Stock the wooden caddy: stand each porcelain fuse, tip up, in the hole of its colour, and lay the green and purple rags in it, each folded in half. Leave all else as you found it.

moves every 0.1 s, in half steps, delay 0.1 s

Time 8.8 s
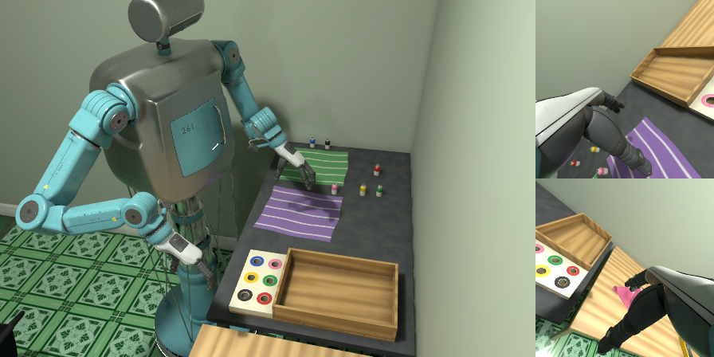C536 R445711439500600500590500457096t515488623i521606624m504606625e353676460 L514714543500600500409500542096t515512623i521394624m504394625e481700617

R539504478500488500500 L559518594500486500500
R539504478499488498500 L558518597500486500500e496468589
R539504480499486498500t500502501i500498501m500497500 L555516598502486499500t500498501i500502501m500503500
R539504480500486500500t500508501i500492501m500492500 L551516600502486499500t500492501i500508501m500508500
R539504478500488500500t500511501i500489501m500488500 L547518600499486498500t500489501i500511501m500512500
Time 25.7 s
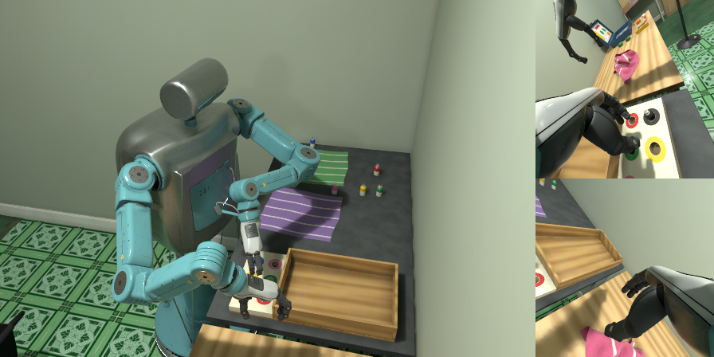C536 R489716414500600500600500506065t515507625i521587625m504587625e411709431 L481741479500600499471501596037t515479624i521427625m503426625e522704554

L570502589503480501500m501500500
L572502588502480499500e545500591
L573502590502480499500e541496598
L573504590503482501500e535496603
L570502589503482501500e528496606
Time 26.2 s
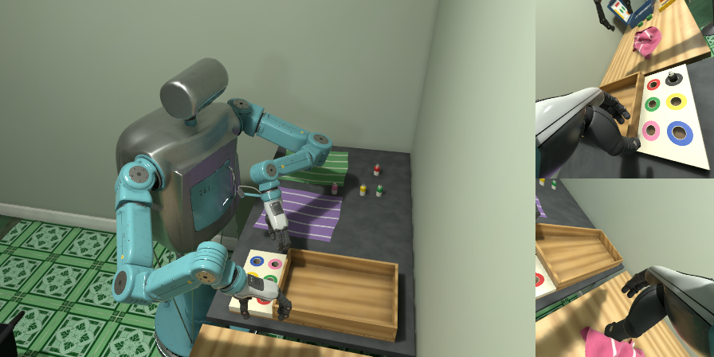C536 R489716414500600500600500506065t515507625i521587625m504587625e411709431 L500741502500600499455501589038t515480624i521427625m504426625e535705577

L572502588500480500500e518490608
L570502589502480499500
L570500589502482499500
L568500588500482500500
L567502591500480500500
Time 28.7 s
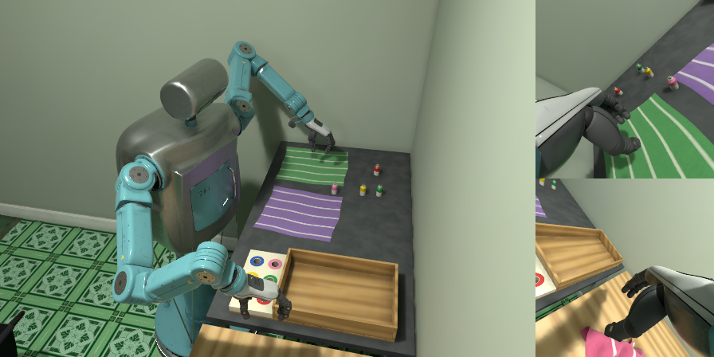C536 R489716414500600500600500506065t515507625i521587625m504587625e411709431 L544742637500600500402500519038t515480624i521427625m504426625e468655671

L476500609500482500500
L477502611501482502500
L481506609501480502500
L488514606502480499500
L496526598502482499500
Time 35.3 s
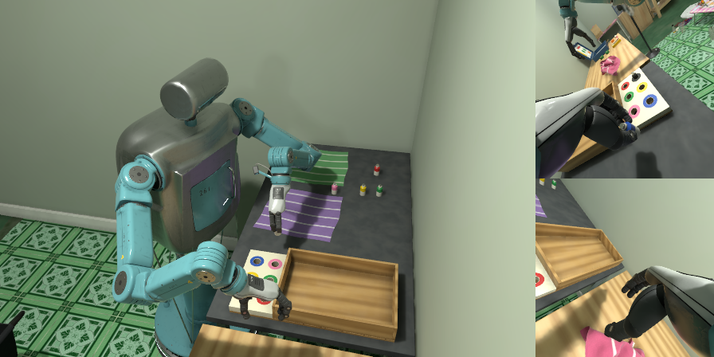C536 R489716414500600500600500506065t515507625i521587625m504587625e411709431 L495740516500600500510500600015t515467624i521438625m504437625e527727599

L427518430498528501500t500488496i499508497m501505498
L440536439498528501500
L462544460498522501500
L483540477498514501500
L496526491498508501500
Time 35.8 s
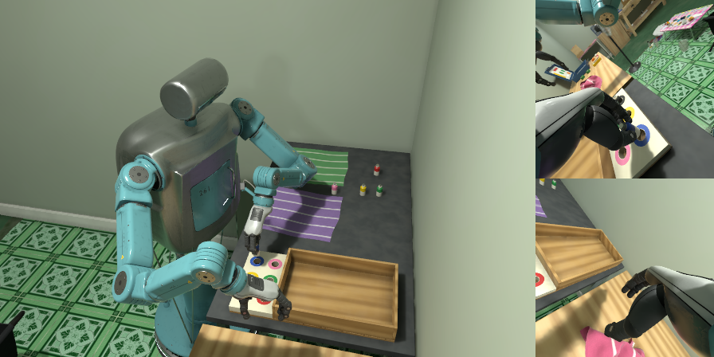C536 R489716414500600500600500506065t515507625i521587625m504587625e411709431 L480747501500600500532500595014t515467624i521439625m504437625e521729579

Lt501492498i500505499m500504499
L500502500
hold
hold
L503508503
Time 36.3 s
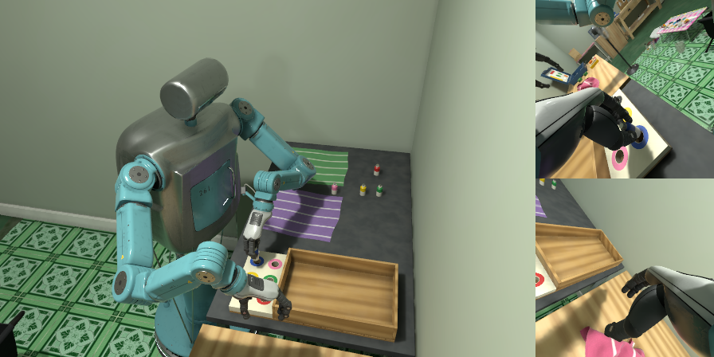C536 R489716414500600500600500506065t515507625i521587625m504587625e411709431 L480749500500600499535501594015t515467624i521439625m504437626e521731580

L507518506
L506518504
L504514498
L501518497
L500522500
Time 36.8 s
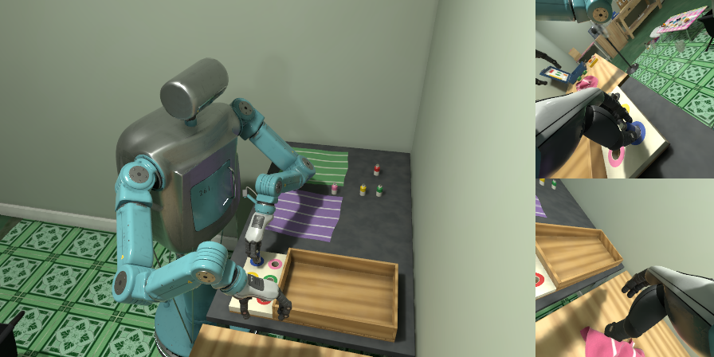C536 R489716414500600500600500506065t515507625i521587625m504587625e411709431 L481753500500600499534501594015t515467624i521439625m504437626e520732582

L498520501
L500516500
L500510500
hold
hold
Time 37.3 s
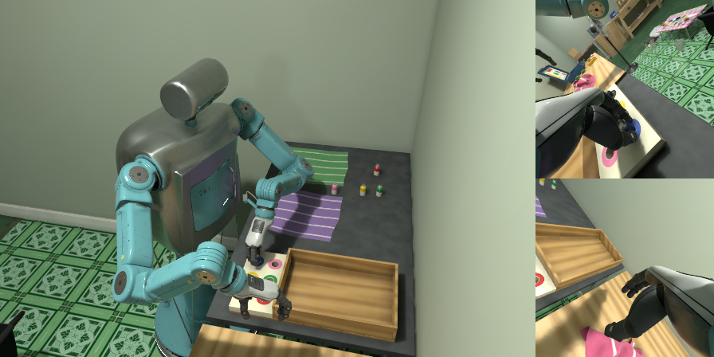C536 R489716414500600500600500506065t515507625i521587625m504587625e411709431 L481757500500600499534501594015t515467624i521439625m504437626e519733584

hold
Lt500496499i500503499m500502499
L500498500t500499500i500501500m500501500
Lt500501500i500499500m500499500
L500496500t500502500i500498500m500498500
L500482500t500502500i500497500m500497500
L503462503500498500500t500503500i500497500m500497500
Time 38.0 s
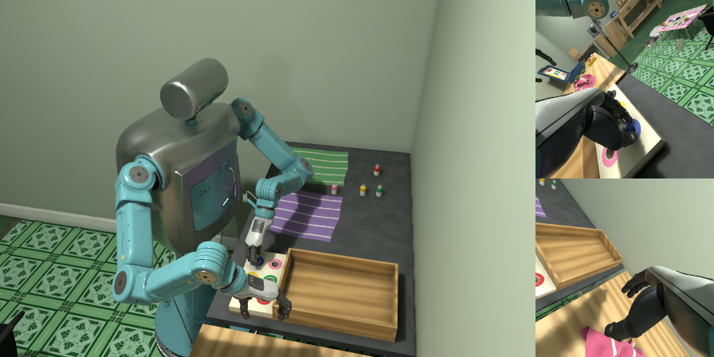C536 R489716414500600500600500506065t515507625i521587625m504587625e411709431 L481757500500600499534500594018t515469624i522437625m504435626e519733584

L514438511502492499500t500508500i500492500m500492500
L527424525503488501500t501509500i500492500
L552440547501482502500
L571470567500478500500i500497500
L582490575500478500500
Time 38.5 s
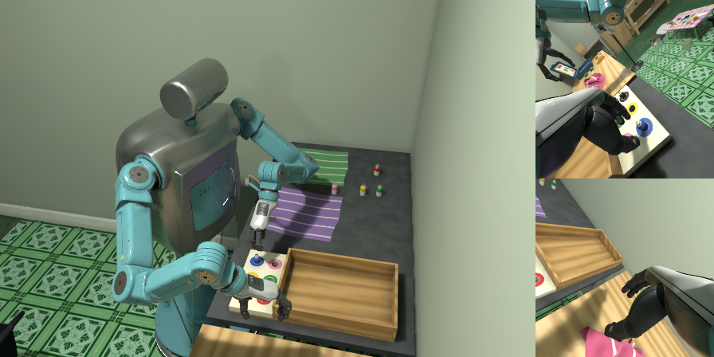C536 R489716414500600500600500506065t515507625i521587625m504587625e411709431 L487742506500600500526500597036t515478624i522428625m504427626e525728585

L584498576500478500500t500501500
L584502576502478499500
L584502576502478499500
L584502576502478499500
L584502576500478500500
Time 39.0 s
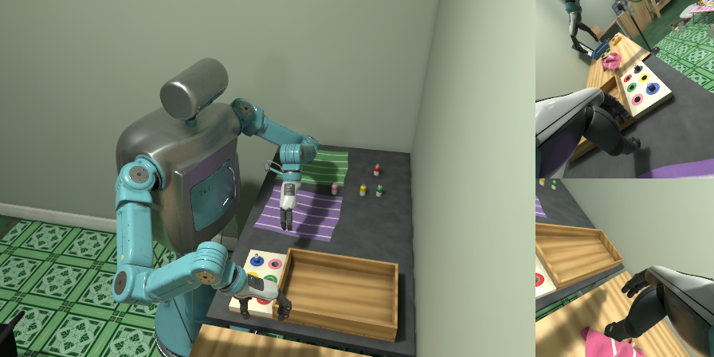C536 R489716414500600500600500506065t515507625i521587625m504587625e411709431 L509741526500600500506500600038t515480624i522427625m504427626e529723613

L584500576500478500500
L584500576500478500500
L584502576502478499500
L585502578502478499500
L584500576500478500500
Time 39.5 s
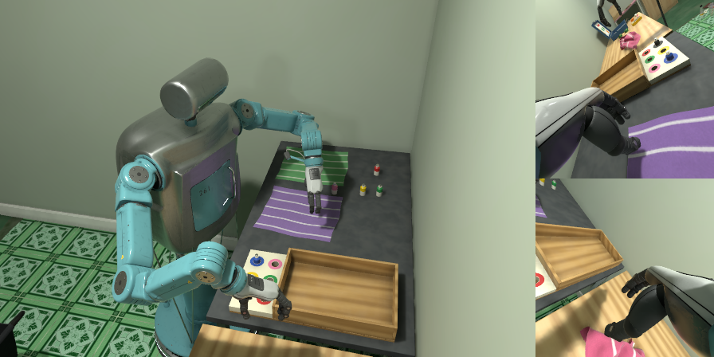C536 R489716414500600500600500506065t515507625i521587625m504587625e411709431 L531741546500600500486500599038t515480624i522427625m504427626e524711640

L584500576500478500500
L584502576500478500500
L584502576500478500500
L584500576502478499500
L584502576502478499500
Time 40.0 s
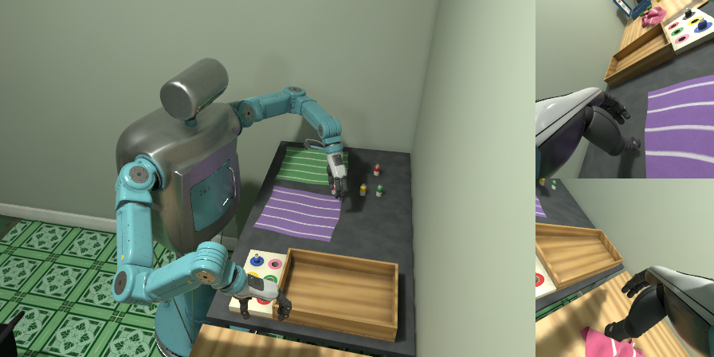C536 R489716414500600500600500506065t515507625i521587625m504587625e411709431 L553742566499600499467500594038t515480624i522427625m504427626e518693655

L584508574500478500500
L580516572500478500500
L574526568502478499500
L564536561502480499500
L548536544500484500500
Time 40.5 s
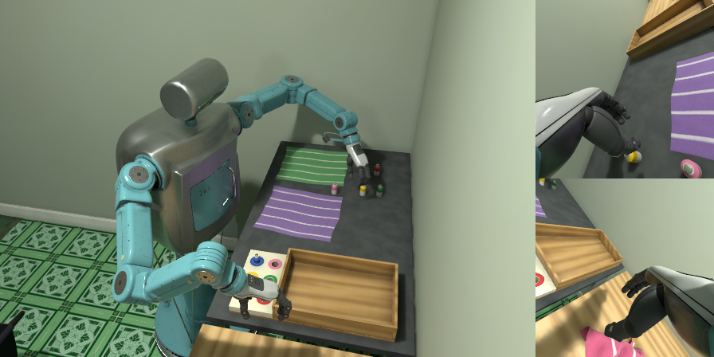C536 R489716414500600500600500506065t515507625i521587625m504587625e411709431 L577746587499600500447500585038t515480624i522427625m504427626e516686658

L530528528500490500500
L515516513
L504506505501498497500
hold
hold
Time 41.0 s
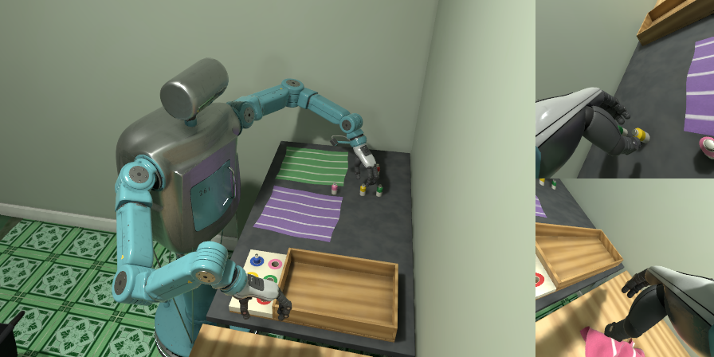C536 R489716414500600500600500506065t515507625i521587625m504587625e411709431 L582751592500600500442500581038t515480624i522427625m504427626e516688657

hold
L496504500
L490512502t500497500i499503500m500504499
L493530503t500495500i499505500m500506499
L496542502i500505500
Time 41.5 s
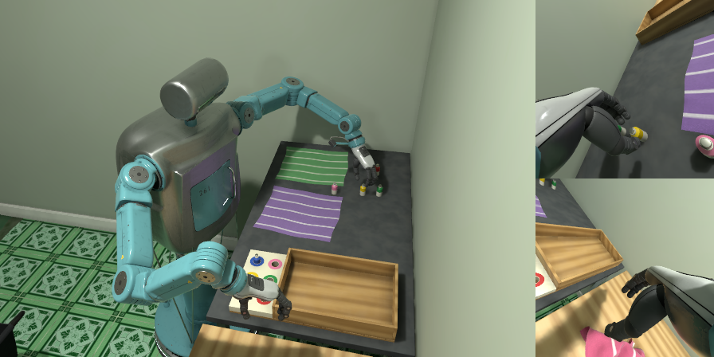C536 R489716414500600500600500506065t515507625i521587625m504587625e411709431 L581752592500600500441500581035t515478624i521428625m504429625e516687658

L500540500t500496500i500505500m500505500
L500526500t500496500i500504500
L500514500m500499500
Lt500497500i500503500m500501500
Lt500499500i500501500
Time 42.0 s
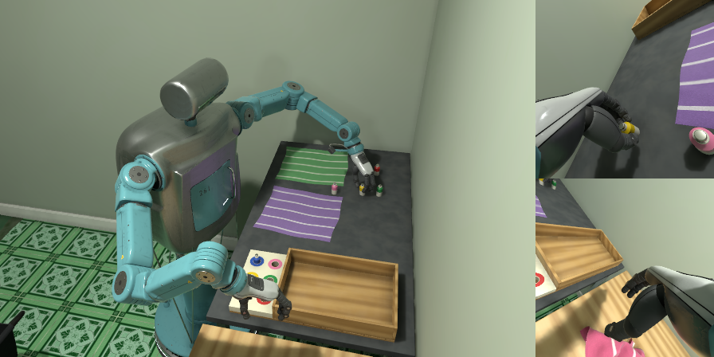C536 R489716414500600500600500506065t515507625i521587625m504587625e411709431 L581760593500600500442500581023t515472624i521435625m504433625e516691657

Lt500498499i500502499
Lt500493498i500505498m500503499
Lt500496500i500504500m500504500
Lt499501501i500502501m500504500
Lt500501500i500498500m501500500
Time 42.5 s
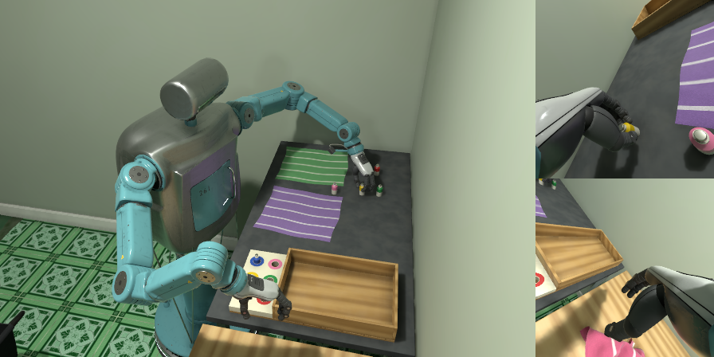C536 R489716414500600500600500506065t515507625i521587625m504587625e411709431 L581760593500600500441500581016t516469624i521439625m504436625e516691657

Lt500494498i500501499m500500499
Lt501492497m500500499
L500498500t500497500i500501500
L500492500t500498499m500502499
L500478500t500497499i500503499m500503499
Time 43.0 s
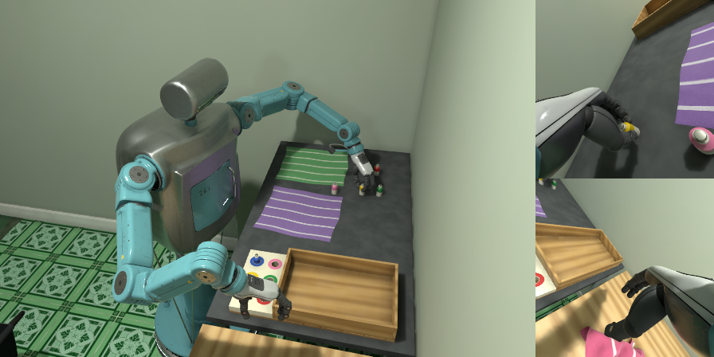C536 R489716414500600500600500506065t515507625i521587625m504587625e411709431 L581760593500600500441500581016t516468623i521438625m504435625e516691657

L498462496500502500500t500495499
L491436489500504500500t500494499i500504499m500504499
L481416478500508500500
L464424455500508500500t500493498
L448448433501510502500i499504499m501504499
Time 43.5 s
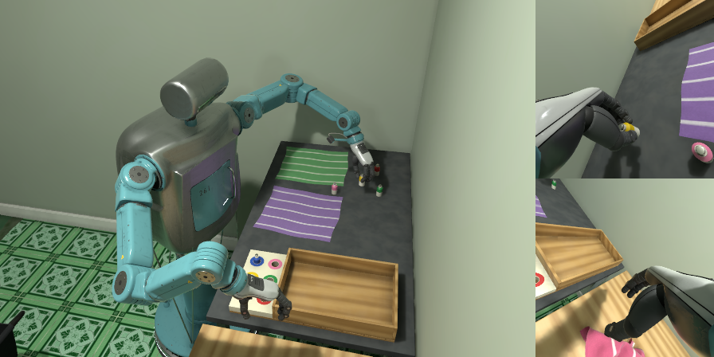C536 R489716414500600500600500506065t515507625i521587625m504587625e411709431 L578745589500600500445500583014t516467624i521440625m504436625e515684658

L441472417501510502500t500492498m501505499
L439490411500508500500t501491497i499505498
L435500409498508501500t501490497m500506498
L433500409498508501500i500506498
L433500409498510501500
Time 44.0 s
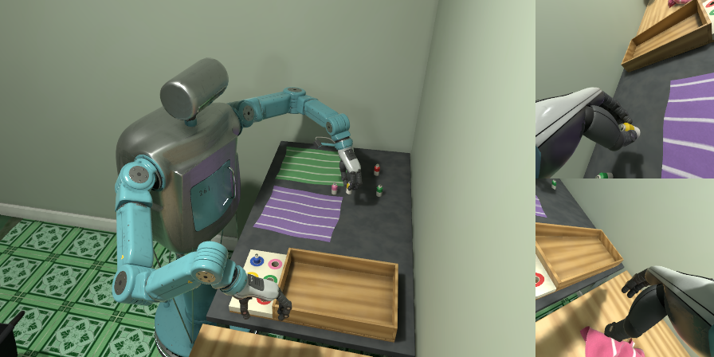C536 R489716414500600500600500506065t515507625i521587625m504587625e411709431 L562740567500600500451500587013t516467623i521440624m504436625e518695654

L433500409500510500500
L431500410500508500500
L430500413500508500500
L428500416500510500500
L426500417498510501500
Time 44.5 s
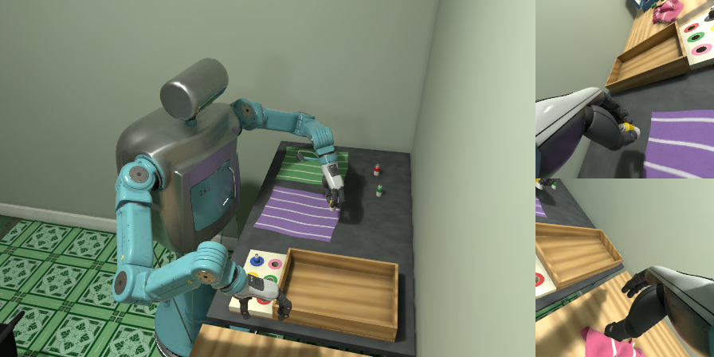C536 R489716414500600500600500506065t515507625i521587625m504587625e411709431 L544740544500600500458500591013t516467623i521441624m504436625e526712636

L424500418498508501500
L422500419500508500500
L421500421500508500500
L417500423500508500500
L416500426500510500500
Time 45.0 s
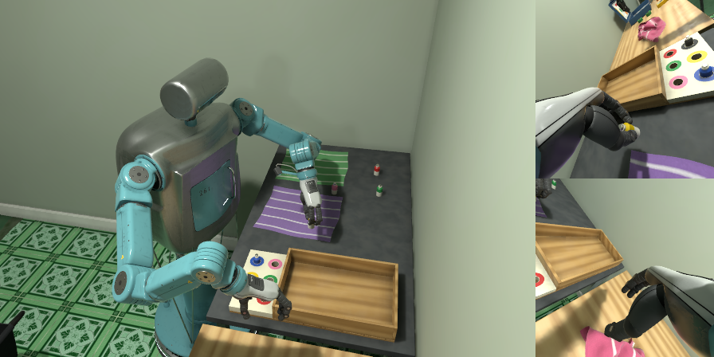C536 R489716414500600500600500506065t515507625i521587625m504587625e411709431 L523740522500600500465500594013t516467623i521441624m504436625e529723612

L415500428500510500500
L415500428498508501500
L414498429498508501500e479506404
L412500430500508500500e475500404
L412500430500508500500e478488407
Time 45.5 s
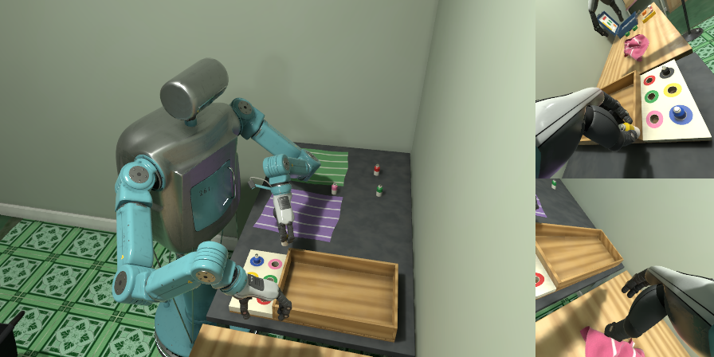C536 R489716414500600500600500506065t515507625i521587625m504587625e411709431 L501740503500600500473500596013t516467623i521441624m504436625e525727585

L414500431498510501500e479478413
L418504434498510501500t500490497i500504499m500506497e469484422
L426522441498508501500e460500439
L439540451500508500500
L462544469500506500500
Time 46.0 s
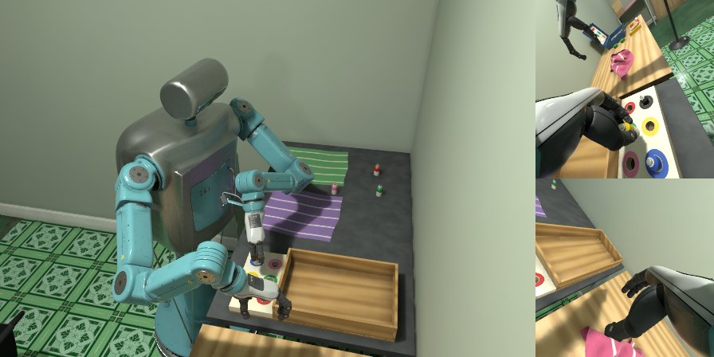C536 R489716414500600500600500506065t515507625i521587625m504587625e411709431 L479743486500600500480500598013t516467623i521440624m503437625e517724564

L482538484498504501500
L496524495
hold
hold
hold
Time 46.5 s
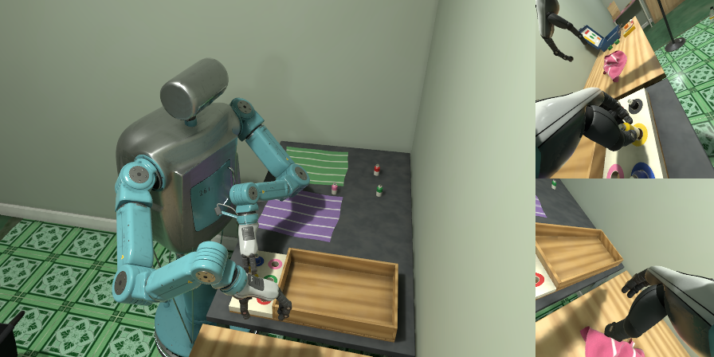C536 R489716414500600500600500506065t515507625i521587625m504587625e411709431 L476749483500600500482500598013t516467623i521440624m503437625e513727562

L499506498
L499514498
L501516497
L502516499
L500520500
L500522500
